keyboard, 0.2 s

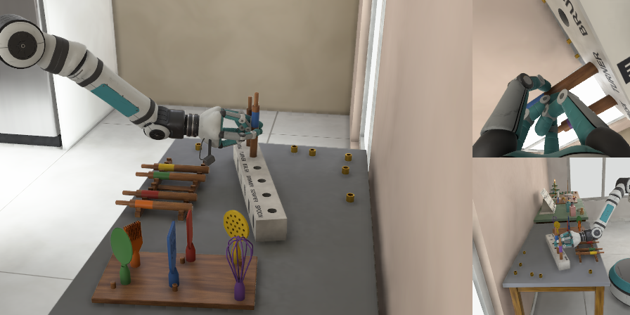R 50 540 1391, 99 9 5, -5 -5 100, 13, tips 0 -15 141, -20 7 92, 9 12 152, -7 12 151, 15 4 121. Base. Camera 669, 0 41 91, 100 0 0

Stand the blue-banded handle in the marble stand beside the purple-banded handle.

> f1 x12 thumb 0 1 -2 middle 0 1 0 ring 0 2 1 little 1 2 -1
